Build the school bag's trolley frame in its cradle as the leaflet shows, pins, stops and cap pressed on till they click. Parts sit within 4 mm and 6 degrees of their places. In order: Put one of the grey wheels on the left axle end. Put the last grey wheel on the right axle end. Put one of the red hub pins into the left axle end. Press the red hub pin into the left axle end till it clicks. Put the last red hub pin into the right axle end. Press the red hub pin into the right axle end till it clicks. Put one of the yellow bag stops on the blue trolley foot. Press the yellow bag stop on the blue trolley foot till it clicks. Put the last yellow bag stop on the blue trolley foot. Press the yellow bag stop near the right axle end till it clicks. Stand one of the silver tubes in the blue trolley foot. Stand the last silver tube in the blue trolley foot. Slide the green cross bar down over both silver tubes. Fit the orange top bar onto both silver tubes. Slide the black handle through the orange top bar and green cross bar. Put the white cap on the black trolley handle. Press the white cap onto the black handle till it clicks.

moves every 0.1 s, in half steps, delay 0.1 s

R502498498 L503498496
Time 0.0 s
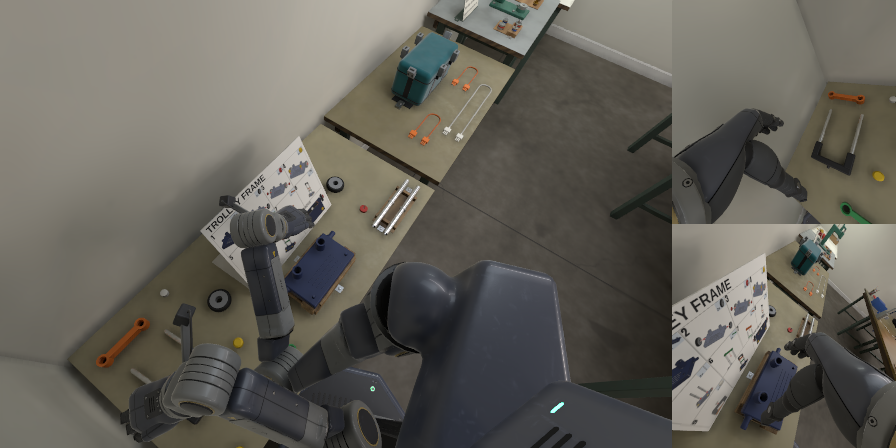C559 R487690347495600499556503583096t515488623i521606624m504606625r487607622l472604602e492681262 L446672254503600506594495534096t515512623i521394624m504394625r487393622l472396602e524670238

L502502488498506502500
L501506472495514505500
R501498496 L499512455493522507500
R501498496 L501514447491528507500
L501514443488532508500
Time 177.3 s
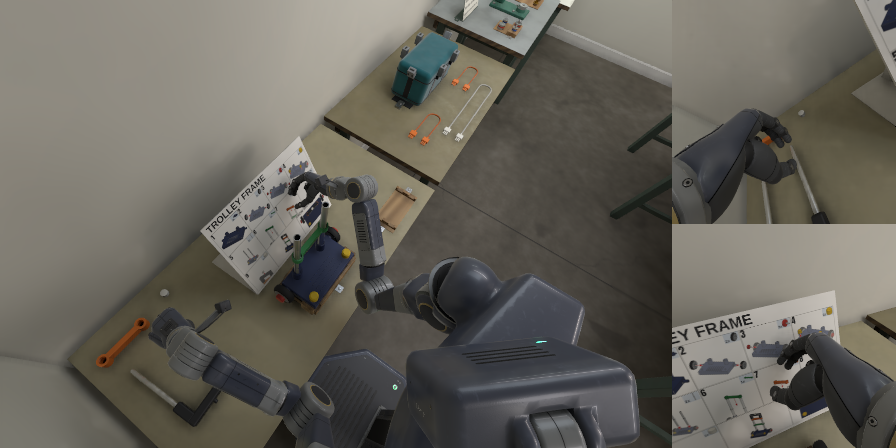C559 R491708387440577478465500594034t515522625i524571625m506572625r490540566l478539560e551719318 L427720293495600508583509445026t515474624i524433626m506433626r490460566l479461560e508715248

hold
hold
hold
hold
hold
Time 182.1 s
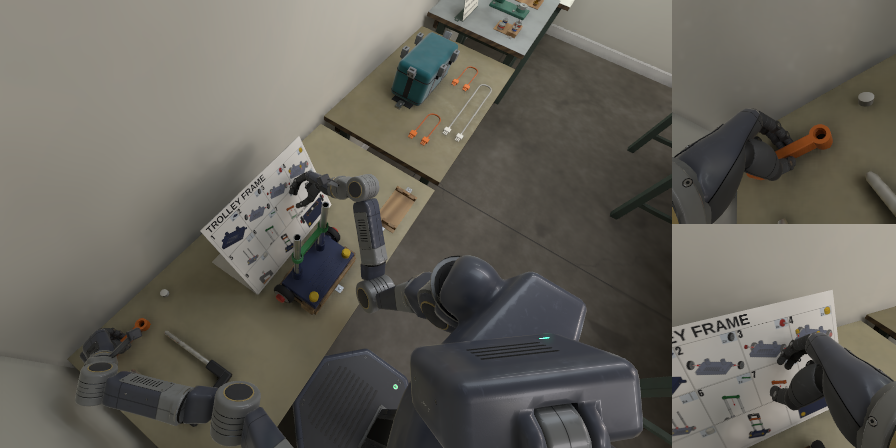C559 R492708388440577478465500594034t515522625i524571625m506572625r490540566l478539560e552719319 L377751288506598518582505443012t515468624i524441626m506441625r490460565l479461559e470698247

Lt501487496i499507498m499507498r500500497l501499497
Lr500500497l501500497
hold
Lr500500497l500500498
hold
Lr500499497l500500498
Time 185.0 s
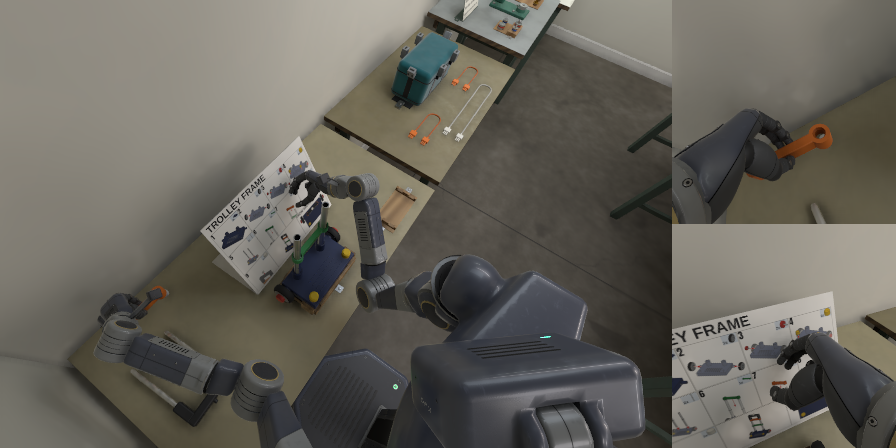C559 R491706388440577478465500594034t515522625i524571625m506572625r490540566l478539560e552718319 L390733307506598518582505443011t515467624i524441626m506441626r490458556l478458551e480696257

R502458498e498460502 L502458498e498460500
R500450498e495456505 L500450498e498456502
R500448498e495456505 L500448498e496456501
R503454496e497458504 L502454498e498458500
R503458496e500460502 L503458496e498460500
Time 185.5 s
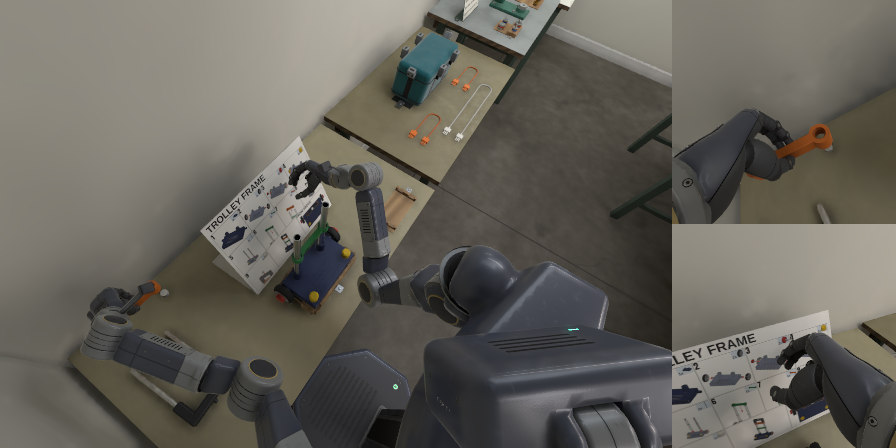C559 R491695388440577478465500594034t515522625i524571625m506572625r490540566l478539560e551707319 L390721307506598518582505443011t515467624i524441626m506441626r490458556l478458551e480685257

R500458498e500460502 L501458496e498458500
R500460498e500460500 L500460498e498458500
R500460498e498460500 L500460498e498458500
R500460498e498460500 L502460498e498460500
R502460498e500460500 L502462498e498460500
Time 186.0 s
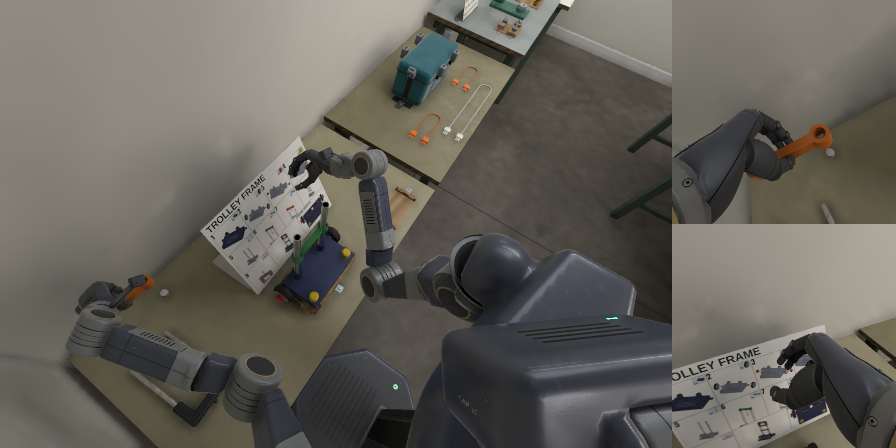C559 R491684388440577478465500594034t515522625i524571625m506572625r490540566l478539560e551696320 L390710307506598518582505443011t515467624i524441626m506441626r490458556l478458551e480674257

R502460498e500460500 L502460498e498458500
R500456498e498458502 L500456498e498456502
R501458496e498458502 L500456498e498458500
R503458496e500460500 L502458498e498458500
R502458498e500458502 L503458496e498458500
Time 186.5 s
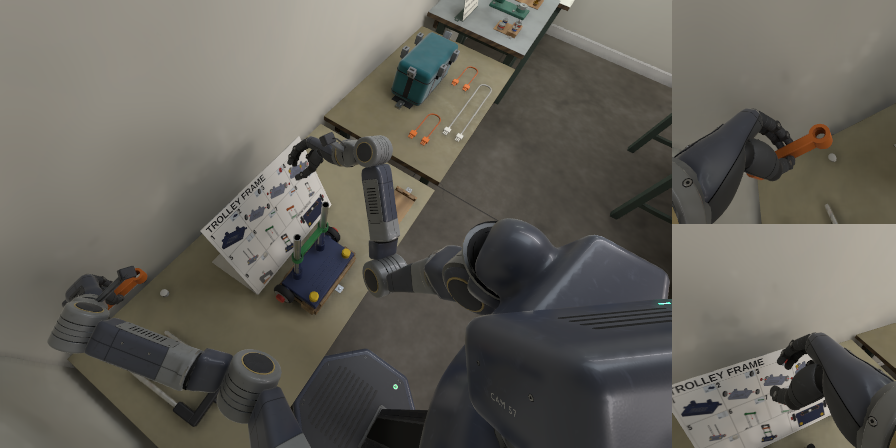C559 R491672388440577478465500594034t515522625i524571625m506572625r490540566l478539560e551685320 L390699307506598518582505443011t515467624i524441626m506441626r490458556l478458551e480663258

R500458498e498458502 L501458496e498458500
R500460498e498460500 L500460498e498458500
R500462498e500460500 L500462498e498458500
R502462498e500460500 L502460498e498458500
R503458496e500460500 L503458496e498458500
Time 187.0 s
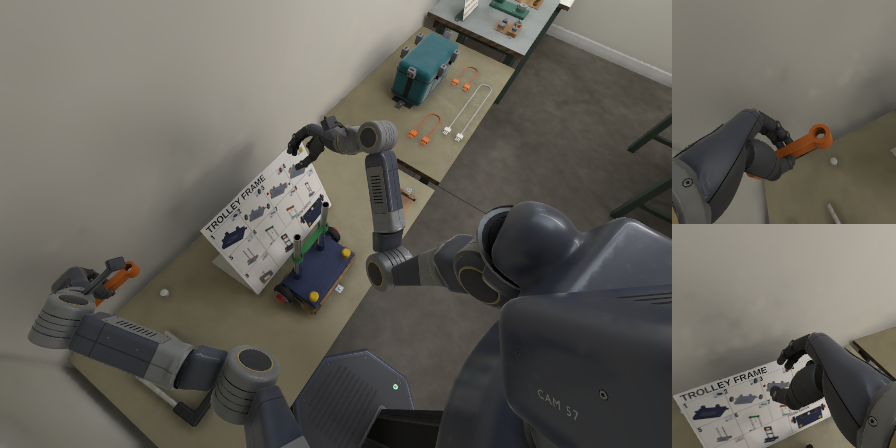C559 R491661388440577478465500594034t515522625i524571625m506572625r490540566l478539560e551674319 L390688307506598518582505443011t515467624i524441626m506441626r490458556l478458551e480652258

R503458496e500458502 L502458498e498458500
R500460498e500460500 L500460498e496458499
R500466498e500462498 L500466498e498460498
R501476496e503468494 L501474496e498466498
R503486496e501480496 L503486496e498480498
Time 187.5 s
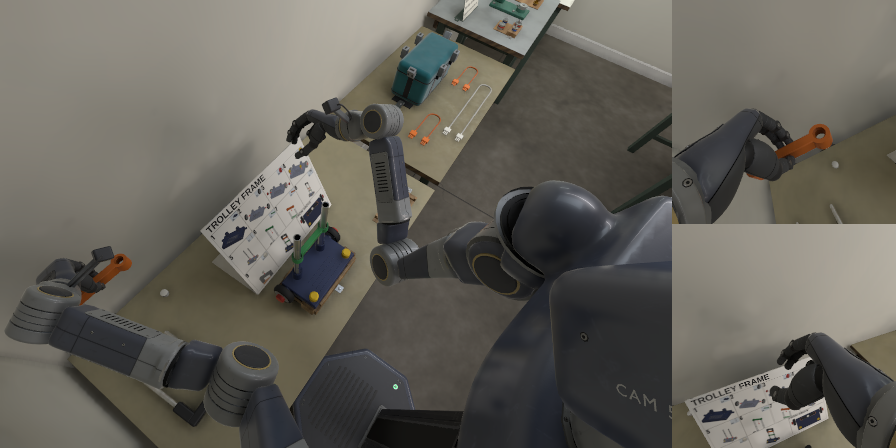C559 R491651388440577478465500594034t515522625i524571625m506572625r490540566l478539560e551663319 L390678307506598518582505443011t515467624i524441626m506441626r490458556l478458551e480641257

R502494498
hold
hold
hold
hold
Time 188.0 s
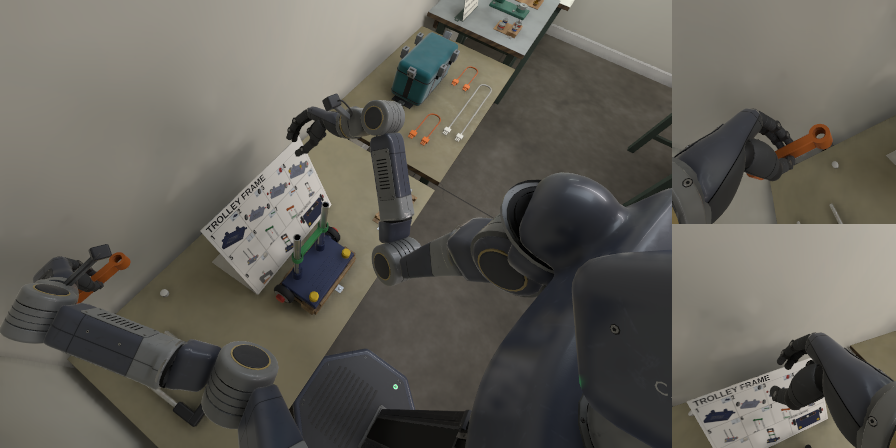C559 R491650388440577478465500594034t515522625i524571625m506572625r490540566l478539560e552661318 L390676307506598518582505443011t515467624i524441626m506441626r490458556l478458551e480639257

B499500498
B494498488
B486496473
B477495457
L512490498500500502500 B471494445
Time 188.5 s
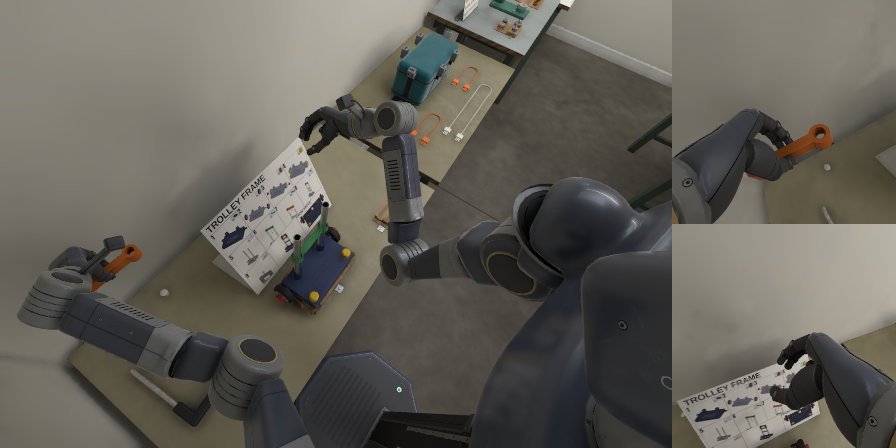C559 R502650390439577481470500595034t515522625i524571625m506572625r490540566l478539560e558661318 L396677315508598518579505439011t515467624i524441626m506441626r490458556l478458551e483639259

Lt502487496i498508497m500507496r500499500 B466493437
B464492432
B464493432
B466493436
L494502497 B470494443
